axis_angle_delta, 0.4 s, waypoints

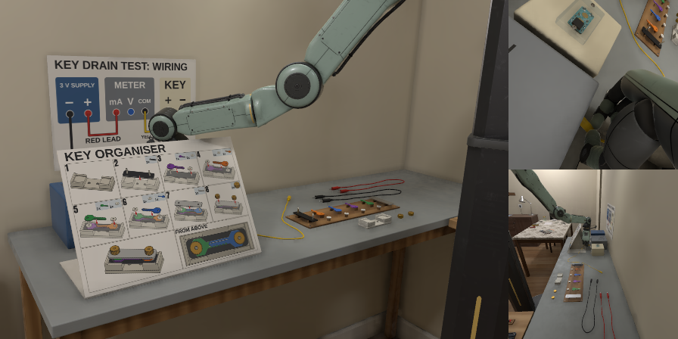R 590 117 839, 9 30 -95, -49 -82 -30, 0, tips 23 43 129, 25 65 131, 8 54 75, -13 52 67. Base. Camera -134 1056 1265, 47 -85 -23, -87 -49 3

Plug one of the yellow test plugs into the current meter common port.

position: -0.2 0.1 0.4; rotation: -0.01 0.01 1.00 0.5; thumb: 0.3 1.1 -0.6; index: 0.2 -0.8 -0.4; middle: 0.0 0.1 -0.1; ring: 0.0 0.1 -0.2
base: 0.0 0.0 0.0
